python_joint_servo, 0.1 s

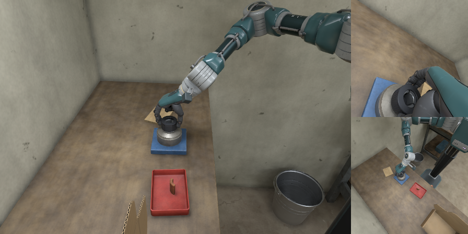R joints 84 61 -108 109 39 -60 86, 551 -257 951, 0 1 -100, 95 -31 0, 52, tips 15 13 124, 24 80 126, 6 80 126, -10 43 56, -22 42 51. Torso joints 790. Base. Camera 521 442 1486, 1 -81 -59, -100 -2 1
arm.servo_j([1.470, 1.067, -1.889, 1.903, 0.683, -1.049, 1.503])
arm.gripper.move(0.052)
arm.move_thumb(0.015, 0.013, 0.124)
arm.move_index(0.024, 0.080, 0.126)
arm.move_middle(0.006, 0.080, 0.126)
arm.move_ring(-0.010, 0.043, 0.056)
arm.move_little(-0.022, 0.042, 0.051)
torso.move(0.790)
base.move(0.000, 0.000, 0.000)

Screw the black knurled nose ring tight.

arm.servo_j([1.432, 0.924, -1.842, 1.843, 0.735, -1.410, 1.911])
arm.gripper.move(0.036)
arm.move_thumb(0.017, 0.032, 0.121)
arm.move_index(0.023, 0.069, 0.124)
arm.move_middle(0.006, 0.069, 0.123)
arm.move_ring(-0.010, 0.042, 0.056)
arm.move_little(-0.021, 0.042, 0.051)
torso.move(0.794)
